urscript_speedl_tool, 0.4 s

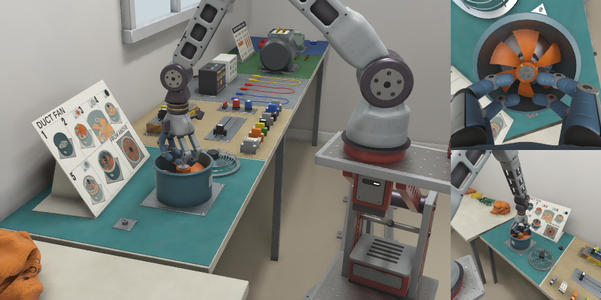R -129 599 1298, -1 100 0, 71 1 -71, 33, tips 19 -25 131, 18 24 131, -18 18 129, -18 -18 130. Base. Camera 713, 0 40 92, 100 0 0

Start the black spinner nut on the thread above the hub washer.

speedl(in_tool([0.113, -0.188, -0.052, 0.00, 0.02, 0.08]), a=5)
rq_move(181)
set_thumb([0.000, 0.005, 0.000])
set_index([0.000, -0.004, 0.000])
set_middle([0.000, 0.004, 0.002])
set_ring([0.000, 0.000, 0.000])
set_base([0.000, 0.000, 0.000])
